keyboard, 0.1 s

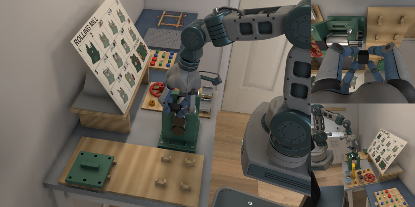R 67 663 794, -18 98 3, -82 -13 -55, 40, tips 0 -29 156, 31 0 157, 0 30 157, -30 0 157. Base. Camera 849, 0 63 77, 100 0 0

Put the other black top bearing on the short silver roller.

> d6 f6 w7 x15
